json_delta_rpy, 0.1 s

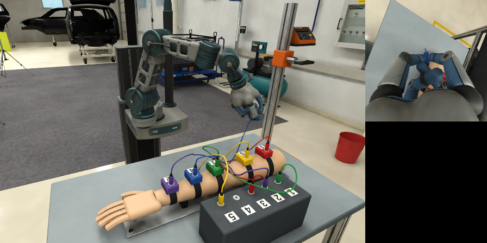R 550 268 196, 13 48 -87, 95 -31 -3, 0, tips 0 -15 159, 19 0 159, 0 -15 129, 24 0 98. Base. Camera 1150 -339 552, -81 40 -42, 44 90 1

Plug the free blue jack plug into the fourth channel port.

{"arm": {"position": {"x": 6.9, "y": -22.7, "z": 13.0}, "rotation": {"roll": -3.1, "pitch": -3.6, "yaw": 3.2}}}
